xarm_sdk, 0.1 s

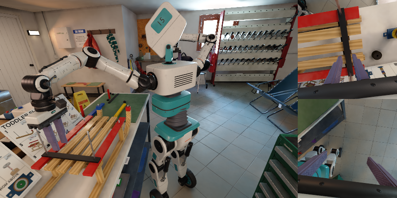R 320 -301 366, 0 0 -100, 0 -100 0, 128. L -38 710 224, 0 1 -100, -70 71 0, 32. Base. Camera -618 654 602, 75 -52 -40, -58 -81 -4
right.set_servo_cartesian([320.1, -300.6, 366.4, -180.0, 0.0, 0.0])
right.set_gripper_position(850)
left.set_servo_cartesian([-37.5, 710.5, 223.7, 179.8, 0.2, -135.2])
left.set_gripper_position(212)
base.move(0.0, 0.0, 0.0)

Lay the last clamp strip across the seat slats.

right.set_servo_cartesian([320.1, -300.2, 366.4, -180.0, 0.0, 0.0])
left.set_servo_cartesian([-37.1, 710.8, 224.9, 179.9, 0.1, -135.2])
